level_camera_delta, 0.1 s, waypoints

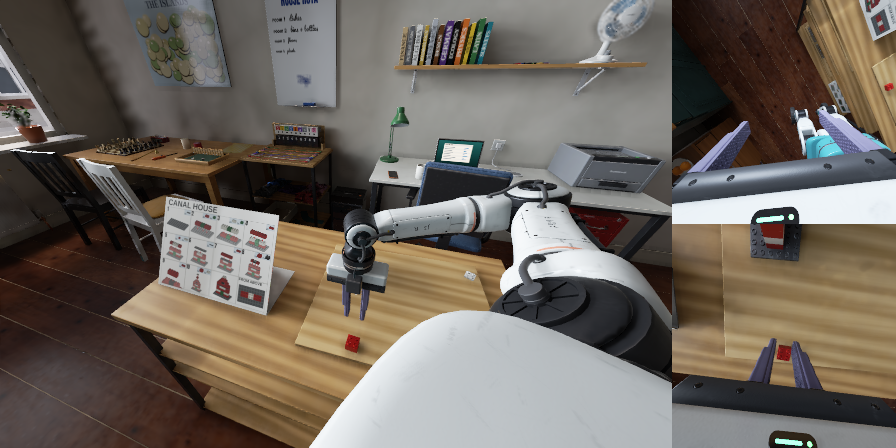R 48 502 358, 1 100 0, 96 -1 -29, 29. L -386 102 -96, 0 100 0, 65 0 76, 128. Base. Head -49 33. Camera 596, 0 55 84, 100 0 0

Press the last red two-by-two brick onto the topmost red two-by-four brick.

R496535460500503501500 L500500500 B500500500 E501500
